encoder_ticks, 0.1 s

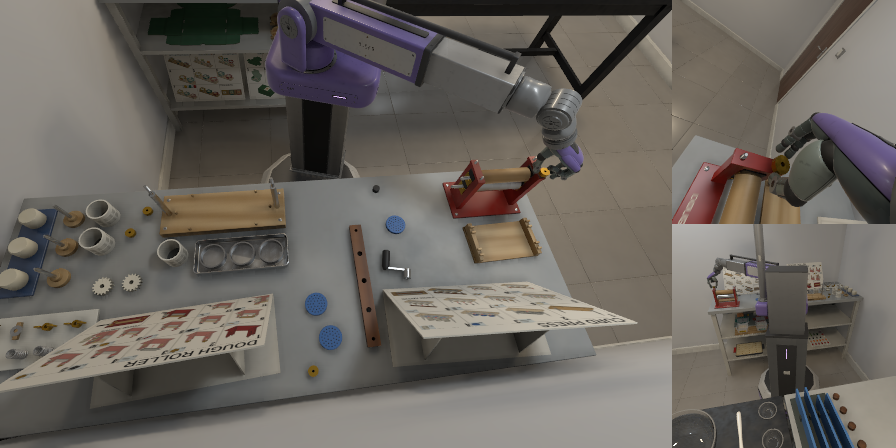R joints -66 94 172 14 -60 -26, 311 705 1038, 2 -1 -100, 4 100 -1, 30, tips 15 25 122, 24 70 123, 6 70 123, -9 31 76, -18 32 67. Torso joints 696. Base. Camera 903 176 1705, -44 -1 -90, -16 98 7
1301,3117,172,2211,1365,1752,30,15,25,122,24,70,123,6,70,123,-9,31,76,-18,32,67,696,0,0,2048

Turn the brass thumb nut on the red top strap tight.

1340,3114,207,2387,1237,1412,30,15,25,122,24,70,123,6,70,123,-9,32,78,-18,33,69,696,0,0,2048
